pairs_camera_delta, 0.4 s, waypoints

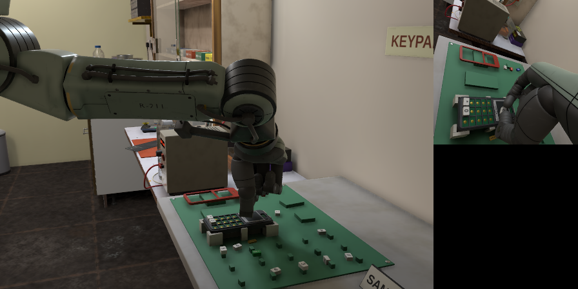R 60 117 727, 1 96 29, 28 -28 92, 0, tips 22 41 129, 25 68 130, 8 54 78, -13 51 69. Base. Camera 342, -1 -97 -26

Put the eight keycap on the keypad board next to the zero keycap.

position x=-33 y=+2 z=-3 rotation rx=-0.1 ry=-17.0 rz=-4.0 grip=-1 thumb thumb_x=+1 thumb_y=+3 thumb_z=-2 index index_x=+0 index_y=-3 index_z=-2 middle middle_x=+0 middle_y=+0 middle_z=+0 ring ring_x=+0 ring_y=+0 ring_z=+0 | base forward=+0 left=+0 turn_left=+0.0
